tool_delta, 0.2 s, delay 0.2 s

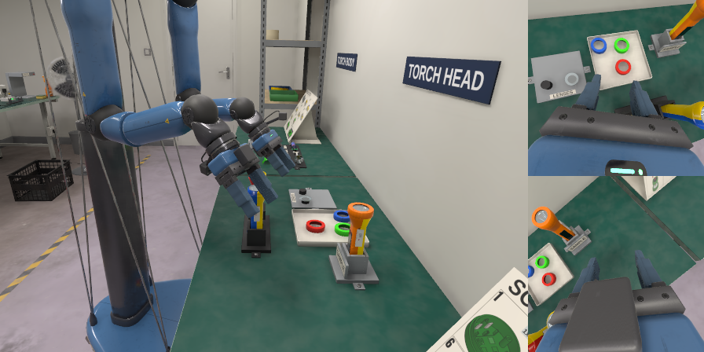R 0 292 612, 58 74 -33, -50 0 -87, 66. L 77 339 959, 62 74 -25, -37 1 -93, 53. Base. Camera 511, 1 36 93, 100 -2 0

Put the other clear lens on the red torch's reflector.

R500500500 L476415542514500485500 B500500500
